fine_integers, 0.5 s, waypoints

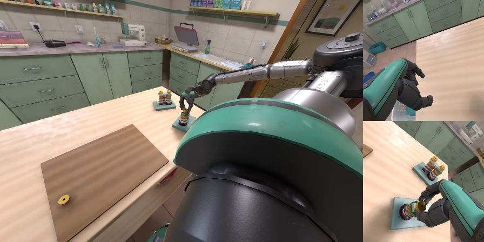R 316 -593 924, 0 0 -100, 92 -39 0, 22, tips 14 29 124, 23 66 125, 7 65 125, -10 41 58, -22 40 52. L 550 303 1000, 0 -26 -97, -100 0 0, 31, tips 15 -15 124, 15 -79 125, 6 -44 74, -10 -40 66, -21 -39 60. Base. Head -61 36. Camera 103 -76 1295, 31 -71 -63, -87 -49 12
31648,-59334,92447,-26196,-17314,53,2159,1433,2869,12402,2344,6569,12545,652,6486,12520,-985,4140,5783,-2191,4003,5222,54988,30304,100006,20847,-20816,2728,3088,1468,-1515,12407,1530,-7855,12503,629,-4351,7428,-957,-4041,6555,-2119,-3929,5954,0,0,0,-10631,6235

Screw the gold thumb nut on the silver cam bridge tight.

31606,-59466,92416,-19317,-24756,74,2758,1462,2643,12398,2360,6960,12453,649,6889,12413,-991,4154,5812,-2166,3971,5242,54957,30275,100056,20850,-20820,2734,3121,1468,-1515,12403,1527,-7858,12500,630,-4352,7438,-960,-4047,6556,-2118,-3949,5925,2,-11,1,-10604,6229
